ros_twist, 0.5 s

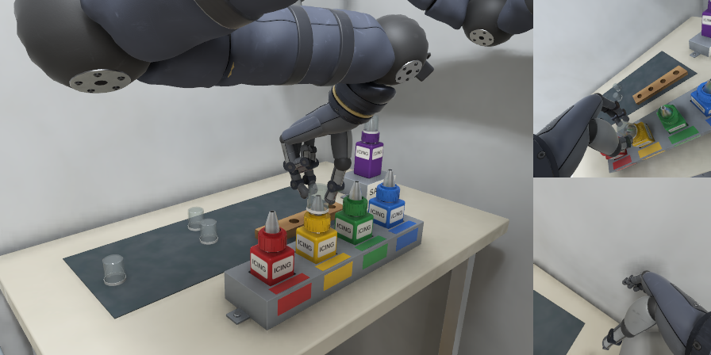R 681 -190 314, 0 0 -100, 100 0 0, 96, tips 15 -12 123, 21 106 124, 4 106 125, -13 107 122, -28 104 102. L 394 37 140, 0 1 -100, -100 0 0, 23, tips 15 -26 124, 24 -64 126, 6 -64 125, -10 -42 56, -22 -42 51. Camera 21 504 374, 67 -66 -34, -70 -72 0

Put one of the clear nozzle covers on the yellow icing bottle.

right_twist: {linear: {x: 0.000, y: 0.000, z: 0.000}, angular: {x: 0.00, y: 0.00, z: 0.00}}
right_gripper: {position: 0.096}
right_thumb: {thumb_x: 0.000, thumb_y: 0.000, thumb_z: 0.000}
right_index: {index_x: 0.000, index_y: 0.000, index_z: 0.000}
right_middle: {middle_x: 0.000, middle_y: 0.000, middle_z: 0.000}
right_ring: {ring_x: 0.000, ring_y: 0.000, ring_z: 0.000}
right_little: {little_x: 0.000, little_y: 0.000, little_z: 0.000}
left_twist: {linear: {x: 0.000, y: -0.001, z: -0.014}, angular: {x: 0.00, y: 0.00, z: 0.00}}
left_gripper: {position: 0.008}
left_thumb: {thumb_x: -0.002, thumb_y: -0.002, thumb_z: -0.002}
left_index: {index_x: 0.000, index_y: 0.000, index_z: 0.000}
left_middle: {middle_x: 0.002, middle_y: 0.000, middle_z: 0.001}
left_ring: {ring_x: 0.000, ring_y: 0.000, ring_z: 0.000}
left_little: {little_x: 0.000, little_y: 0.000, little_z: 0.000}
